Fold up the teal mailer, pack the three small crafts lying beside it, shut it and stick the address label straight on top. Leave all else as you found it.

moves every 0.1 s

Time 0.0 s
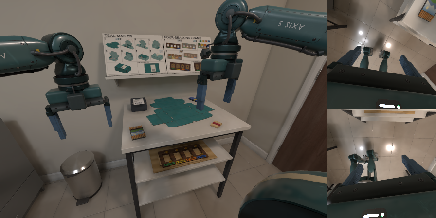C525 R540540333500600500587500549110e601507295 L445557322500600499587500550110e410513257 E470525

hold
B501499500
B502497499
B504493497
B506489496
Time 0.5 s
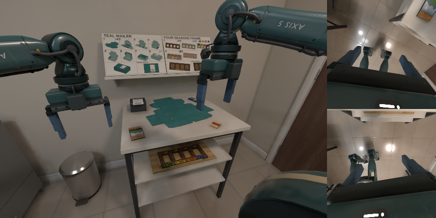C525 R540540333500600500587500549110e602507295 L445557322500600499587500550110e410513258 E470525

B507486495
B509483494
B511480493
B513477492
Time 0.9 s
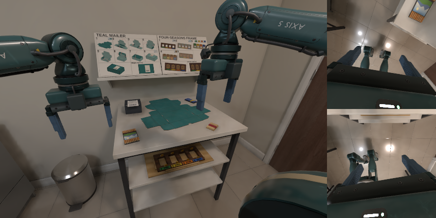C525 R540540333500600500587500549110e601507295 L445557322500600499587500550110e410513257 E470525

B514474490
B516471489
B517469489
B517468489
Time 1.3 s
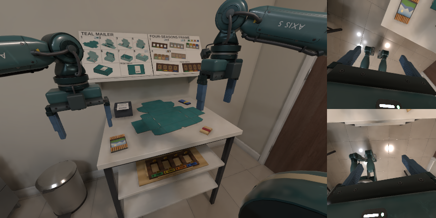C525 R540540333500600500587500549110e602507296 L445557322500600499587500550110e411513259 E470525

B518466488
B519465487
B520463486
B521462486
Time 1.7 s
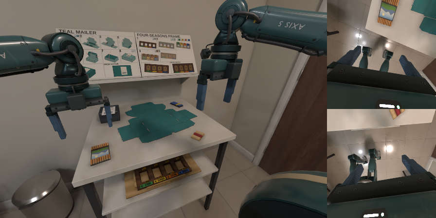C525 R540540333500600500587500549110e601507294 L445557322500600499587500550110e410513257 E470525

B521461486
B521461486
B521462486
B521462486
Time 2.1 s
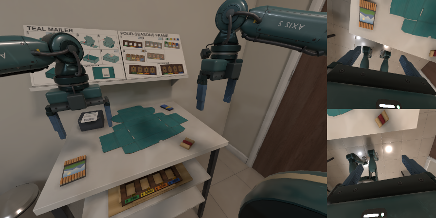C525 R540540333500600500587500549110e601507295 L445557322500600499587500550110e410513257 E470525

B520463487
B519464487
B519465487
B518466488
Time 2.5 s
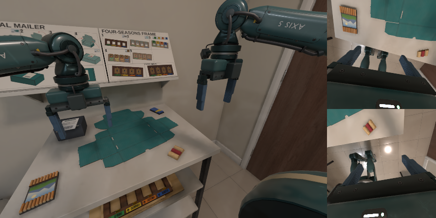C525 R540540333500600500587500549110e602507296 L445557322500600499587500550110e411513259 E470525

B517468489
B516471489
B515474490
B513476491
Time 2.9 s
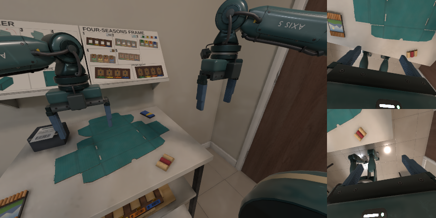C525 R540540333500600500587500549110e602507296 L445557322500600499587500550110e411513258 E470525

B511479493
B510482494
B509485494
B507489495
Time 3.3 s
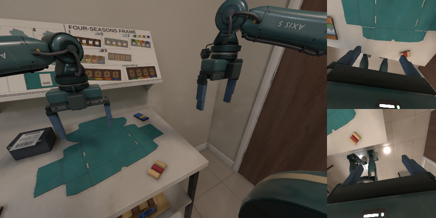C525 R540540333500600500587500549110e602507295 L445557322500600499587500550110e410513258 E470525

B504492497
B502495499
hold
hold
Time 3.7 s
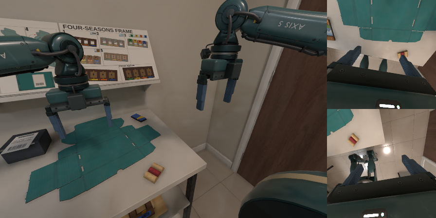C525 R540540333500600500587500549110e601507295 L445557322500600499587500550110e410513257 E470525

hold
hold
hold
E504503
E524516
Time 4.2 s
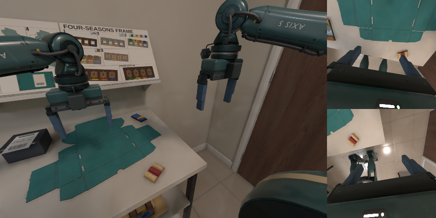C526 R541540333500600500588500548110e601507294 L445557322500600499587500549110e410513257 E471525

E554537
E582556
E593564
E585558
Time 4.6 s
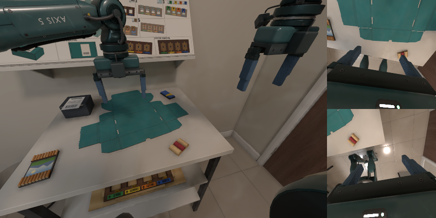C535 R565536321500600500596500527110e615503269 L469553333500600499596500528110e420509278 E484534

E557539
hold
hold
hold
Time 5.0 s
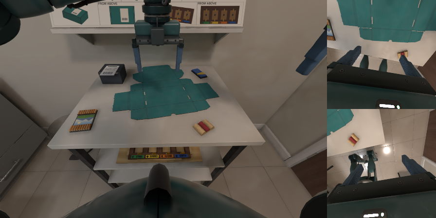C545 R587532303500600500600500502110e622498241 L497549338500600499600500503110e436505297 E498544

hold
hold
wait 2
R500495500e500495500 L500495500e500495500
R500487500e500487500 L500487500e500487500
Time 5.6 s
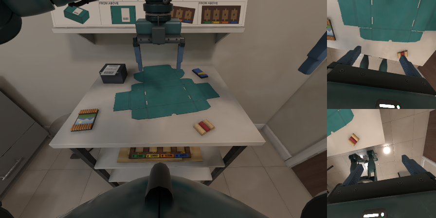C545 R587531303500600500600500502110e622499241 L497549338500600499600500503110e436505297 E499544

R500481500e500481500 L500481500e500481500
R500479500e500479500 L500479500e500479500
R500481500e500480500 L500481500e500480500
R500486500e501486500 L500486500e500485500
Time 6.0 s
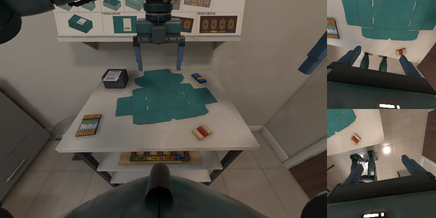C545 R587531303500600500600500502110e622499241 L497549338500600499600500503110e436505297 E499544

Re501494500
hold
hold
hold
hold
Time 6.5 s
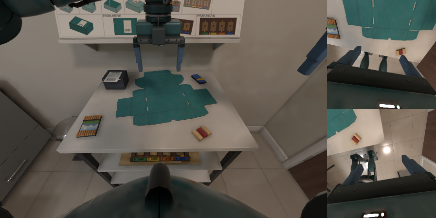C545 R587532303500600500600500502110e622499241 L497549339500600499600500503110e436505298 E499544

L501500500
L503501499500499498500
L506502499499498496500
L510503499499498494500
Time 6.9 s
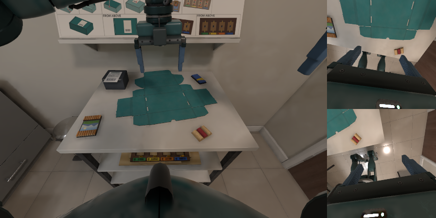C545 R587532303500600500600500502110e622499241 L499550338504600498600496505110e436505298 E499544

L515503498499497492500
L519503496498495489500e497503501
L522503495497494487500e496504501
L525502495496492485500e495507503
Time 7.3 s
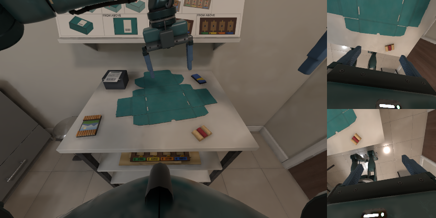C545 R587531303500600500600500502110e622498241 L507551337518598497598482511110e434507298 E499544

R500500500 L529500494494491483500e494508503
L531497493493490481500e493509503
L533493493491488479500e491511503
L534489493489486477500e492511504
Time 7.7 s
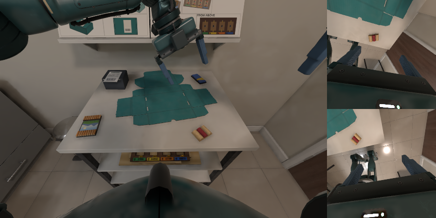C545 R587532303500600500600500502110e622498241 L522549334550586491583455533110e432511300 E499544

L535484493486484476500e491512503
L533479495483483475500e490513503
L531474497481482474500e490516504
L527470500478481473500e489515503
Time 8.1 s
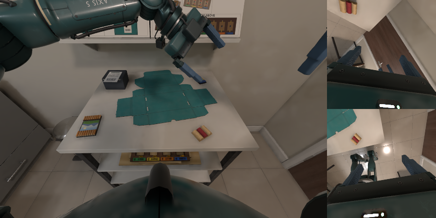C545 R587532303500600500600500502110e622498241 L537539332581558490549443566110e428517301 E499544

L522466504475481473500
L516463509472480473500
L509462514470480472500
L502463519467480472500
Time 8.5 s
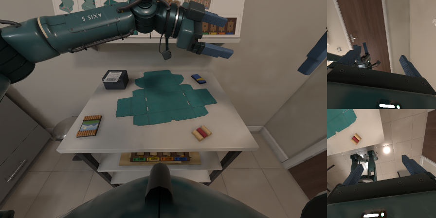C545 R587532303500600500600500502110e622499241 L543523337599517502503469595110e423524302 E499544

L494465526465479472500
L486469531464480472500
L478476535462480471500
L471485538461480471500
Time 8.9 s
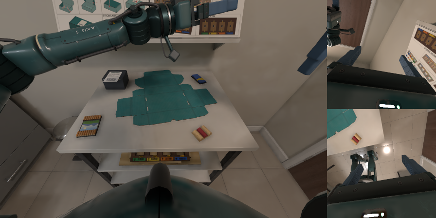C545 R587532303500600500600500502110e622499241 L536511351593485533473531591110e418531302 E499544

L465493539461481471500
L459503540461481471500
L455513538461480471500e490519497
L452523534461479472500e489518496
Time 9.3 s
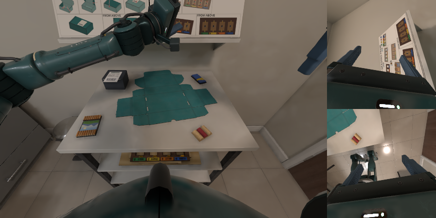C545 R587532303500600500600500502110e622499241 L520513366572479566476582552110e412539301 E499544

L451532528463479473500e489519495
L449540522464478474500e488516494
L448547516465477475500e489512494
L447556509463476474500e488510493
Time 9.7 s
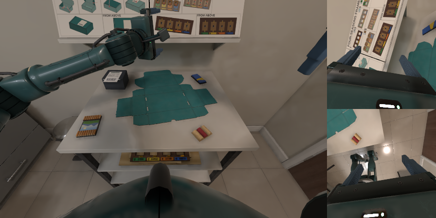C545 R587532303500600500600500502110e622498241 L494533376536507593512599488110e407546298 E499544

L448559501461476473500e486502492
L451557495462476474500e484493491
L457549491467476476500e486488492
L463541487471477478500e487486492
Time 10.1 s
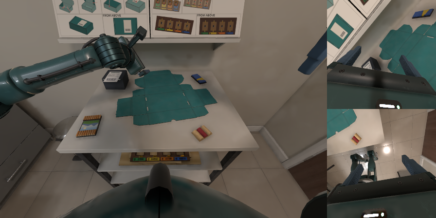C545 R587531303500600500600500502110e622498241 L474557373513547587558568454110e401545294 E499544

L465535485474477480500e487485492
Re500499500 L467529483476477482500e488484491
L470525481478477483500e489486491
L472522480480477485500e490486491
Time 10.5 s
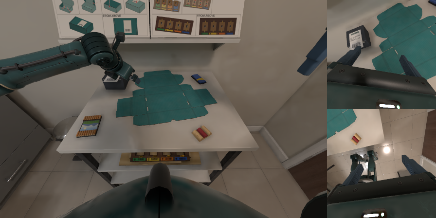C545 R587532303500600500600500502110e622499241 L461569366503571571585536460110e395539290 E499544

L475518479482478487500e490489491
L478515479484479488500e492490492
L481512480486481490500e492492492
L484510481487482492500e493494493
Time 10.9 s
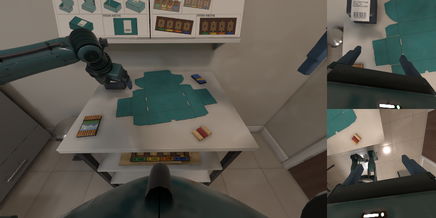C545 R587532303500600500600500502110e622498241 L450576356498587549599510488110e391535286 E499544

L487508483489484493500e495492494
L490506486491487495500e496493495
L491504488493490496500e497496496
L494503491494492497500e497499497
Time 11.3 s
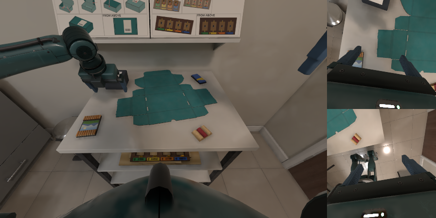C545 R587532303500600500600500502110e622498241 L446578350496592538600502505110e389532284 E499544

L496502494496494498500e498499498
L498501497498497499500
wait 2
L500500500
hold
R499501500500501501500
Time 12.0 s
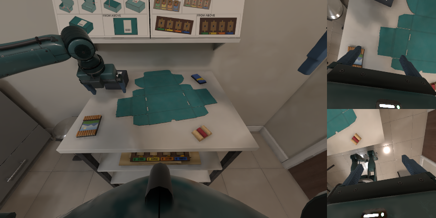C545 R587532303500600500600500502110e622498241 L445579348496594534599500510110e388532283 E499544

R496502501501504504500
R494502502502506506500
R492503503503508508500e503504495
R489503504503511511500e504505493
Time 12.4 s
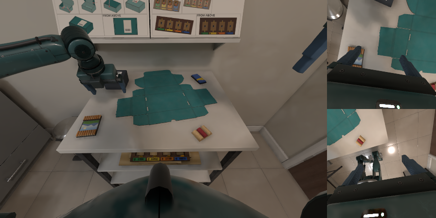C545 R584533304492600503599508493110e623500239 L445579348496594534599500510110e388532283 E499544

R487503505503514514500e505507493
R485502506502516517500e506510492
R482500507502518520500e507512492
R479498508501520522500e508513492
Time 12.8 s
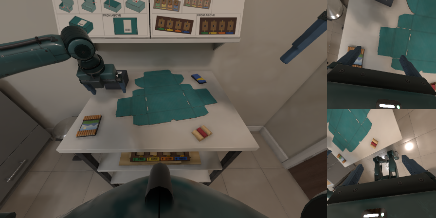C545 R578533307469594511590533471110e626504236 L445578348496594534599500510110e388532283 E499544

R477495510499522525500e508515493
R477492511496523529500e508517493
R476487513494524532500e509519493
R477482514491525535500e509521494
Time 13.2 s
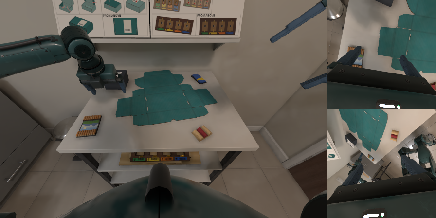C545 R567530312438575523553562442110e630511233 L445579348496594534599500510110e388532283 E499544

R479477515488525538500e509524495
R482473516484525540500e508524497
R485470518480523542500e508524498
R490468519476521546500
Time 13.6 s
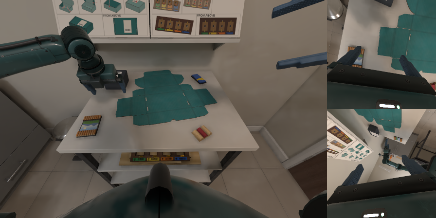C545 R560520318417542537496560420110e633521231 L445579348496594534599500510110e388532283 E499544

R496468521473519548500
R500470523470516550500e505527507
R504474525467513551500e504527511
R508480527464510552500e503526513
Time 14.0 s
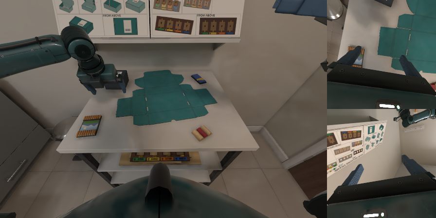C545 R558505328416492554447487416110e635532234 L445579348496594534599500510110e388532283 E499544

R510487528462507552500e502523515
R508496529461504553500e500522517
R506506530460502551500e499521521
R502516530459501550500e497518522 Le500499499
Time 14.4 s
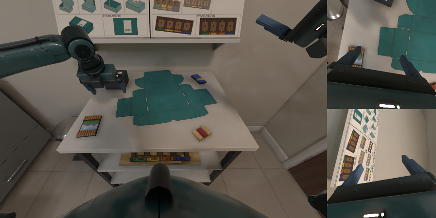C545 R562503339434472569476420445110e635542241 L445578348496594534599500510110e388532283 E499544

R497523528457500551500
R490534524457500546500e496512524
R485541518458501542500e495508523
R480546513458502539500e493504525
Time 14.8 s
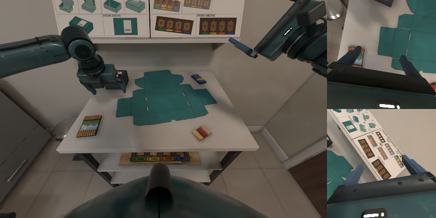C545 R558517352454485587551415512110e633547252 L445579348496594534599500510110e388532283 E499544

R477549506458503534500e492502525
R474552498459505530500e490501526
R474553492460508526500e490499526
R477551486463510520500e489495525
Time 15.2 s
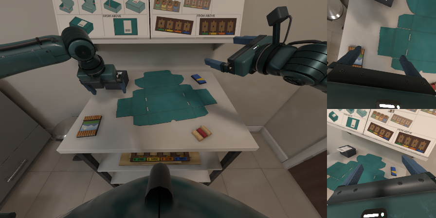C545 R547539352460521589583467545110e629548263 L445579348496594534599500510110e388532283 E499544

R480550480465512516500e491493522
R485547475468513512500e491492519
R490542473470514507500e491491519
R494538471473514503500e489489519
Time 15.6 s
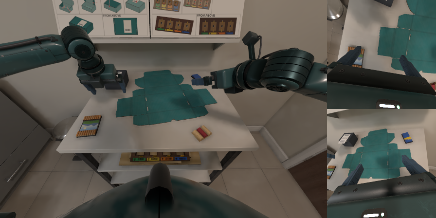C545 R539560342469556576594506534110e625545272 L445578348496594534599500510110e388532283 E499544

R499533471477515501500e491490516
R504528472480515499500e491490514 Le500502500
R507524473483515496500e491489513
R508519476486513495500e490489512
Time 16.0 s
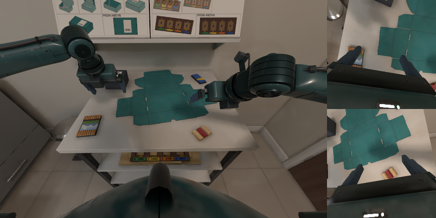C545 R540572331483576562598513512110e621540278 L445578348496594534599500510110e388532283 E499544

R509514479489512495500e493490509
R511511481491511495500e493492507
R510509484493509495500e494495506
R508506488495507495500e494494506
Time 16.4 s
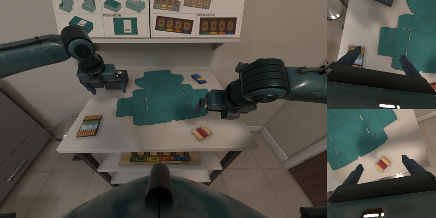C545 R544578322499586551600505493110e618536281 L445578348496594534599500510110e388532283 E499544

R506504491497506496500e496495505
R504502494498504498500e498496502
hold
hold
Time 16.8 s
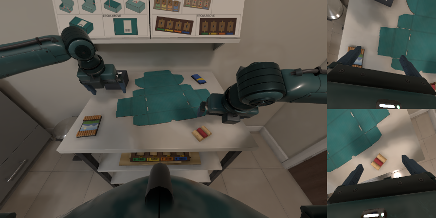C545 R547580318507588547599500485110e617535283 L445579348496594534599500510110e388532283 E499544

hold
R498506501494512501464
R495511501487525503500
R492514501485529505500
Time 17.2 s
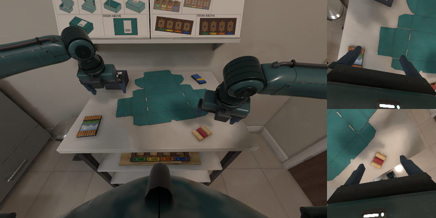C545 R545583318512593536594500467100e613536287 L445579348496594534599500510110e388532283 E499544

R493515501487528506500
R494517500488528508500
R493519500488529510500
R493526501489528511500e501514500
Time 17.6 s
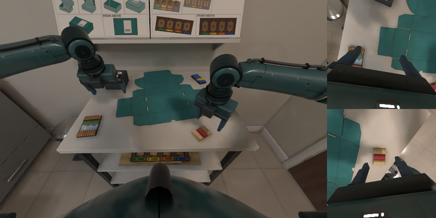C545 R542590319511599511571500430074e609540292 L445579348496594534599500510110e388532283 E499544

R493535501491526511500e505518496
R496538500495517508500e503519496
R498537500498508504500
R499529500
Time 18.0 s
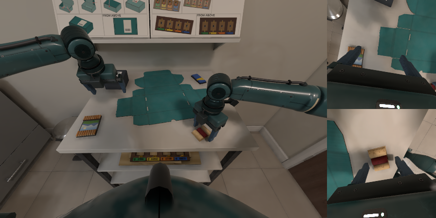C545 R540608319500600499549499413074e610548291 L445578348496594534599500510110e388532283 E499544

R500521500
R500511500
R501509499
hold
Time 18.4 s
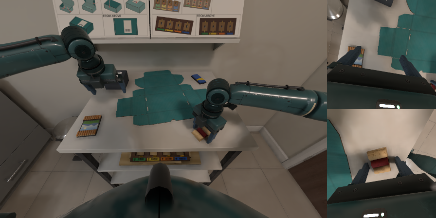C545 R540610320499600501549501413073e610550290 L445578348496594534599500510110e389532284 E499544

hold
R501503499
R501498499498500499495
R500497499499500499500
R500497500500500499495
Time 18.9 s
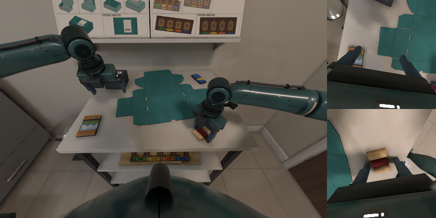C545 R540609319499600500549500413068e610550290 L445578348496594534599500510110e388532283 E499544

hold
R500499500500500500495
hold
R500500500500500500495
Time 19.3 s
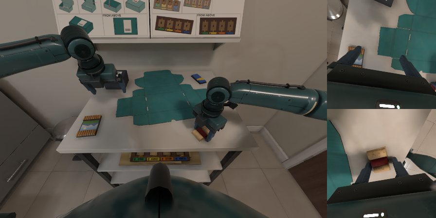C545 R540609319500600500549500413059e610549290 L445578348496594534599500510110e388532283 E499544

hold
R500500500500500500495
hold
R500500500500500500495
